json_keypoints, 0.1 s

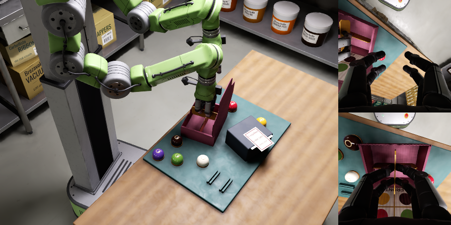R 447 7 955, 4 -1 -100, -4 100 -1, 0, tips 18 -4 145, 18 7 145, -18 6 146, -18 -6 145. L 414 171 1033, 13 5 -99, -36 93 0, 42, tips 18 29 147, 18 -29 147, -18 -29 147, -18 29 147. Base. Camera 720 -908 1972, -28 62 -73, 91 41 0
{"right": {"points": [442.3, 8.0, 1074.6, 447.3, -2.6, 954.7, 446.5, 17.4, 954.6], "thumb": [18.5, -4.4, 145.4], "index": [18.4, 7.2, 145.4], "middle": [-18.4, 5.5, 145.7], "ring": [-18.4, -6.1, 145.3]}, "left": {"points": [398.6, 164.4, 1151.6, 402.7, 199.7, 1032.8, 425.2, 141.9, 1032.6], "thumb": [18.4, 29.2, 146.9], "index": [18.4, -28.8, 146.7], "middle": [-18.4, -28.8, 146.7], "ring": [-18.4, 28.8, 146.7]}, "base": [0.0, 0.0, 0.000]}

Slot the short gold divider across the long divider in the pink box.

{"right": {"points": [442.0, 8.0, 1057.8, 447.1, -2.5, 937.9, 446.3, 17.5, 937.8], "thumb": [18.4, 23.7, 125.9], "index": [18.4, -32.4, 114.8], "middle": [-18.4, -35.0, 114.1], "ring": [-18.4, 33.1, 113.9]}, "left": {"points": [398.6, 164.0, 1151.7, 402.6, 199.5, 1032.9, 425.2, 141.6, 1032.7], "thumb": [18.4, 29.0, 146.8], "index": [18.4, -29.2, 146.8], "middle": [-18.4, -29.2, 146.8], "ring": [-18.4, 29.2, 146.8]}}
